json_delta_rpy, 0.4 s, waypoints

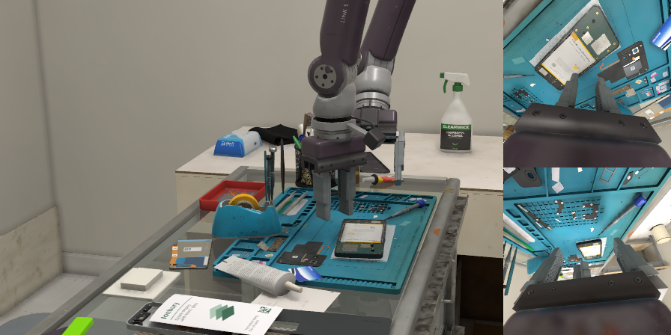R 413 -12 70, -8 59 -80, -99 -14 0, 94. L 436 147 57, -1 0 -100, 66 75 -1, 34. Base. Camera 122 1414 486, 33 -91 -26, -94 -33 -3

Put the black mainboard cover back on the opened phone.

{"right": {"position": {"x": -9.6, "y": 65.3, "z": -3.1}, "rotation": {"roll": 0.0, "pitch": 0.1, "yaw": 0.5}}, "left": {"position": {"x": 23.8, "y": 15.2, "z": -7.0}, "rotation": {"roll": 0.0, "pitch": -0.1, "yaw": -41.7}}, "base": {"forward": 0.0, "left": 0.1, "turn_left": 0.0}}
